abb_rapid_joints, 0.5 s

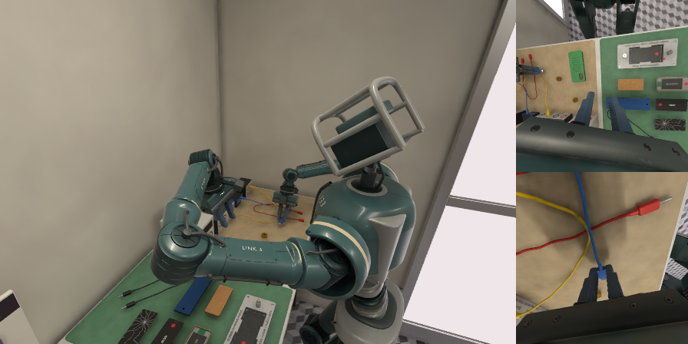R joints 65 69 -81 109 95 -69 -64, 395 -262 38, -5 34 -94, -99 -16 -1, 16. L joints 119 50 -99 109 -52 89 -123, 373 159 287, -18 -25 -95, 2 97 -26, 28. Torso joints 423. Base. Camera -66 693 775, 48 -76 -43, -84 -54 3
T_ROB_R: MoveAbsJ [64.9,68.7,-80.7,108.9,95.0,-69.4,-63.7], vmax, fine, tool0;
T_ROB_R: g_MoveTo 15.7;
T_ROB_L: MoveAbsJ [118.7,50.3,-99.2,109.0,-52.2,89.1,-123.4], vmax, fine, tool0;
T_ROB_L: g_MoveTo 28.3;
Set_torso [422.7];
Set_base [0.0,0.0,0.0];

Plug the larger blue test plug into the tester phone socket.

T_ROB_R: MoveAbsJ [70.3,65.0,-76.2,109.2,90.2,-69.5,-27.6], vmax, fine, tool0;
T_ROB_R: g_MoveTo 0.0;
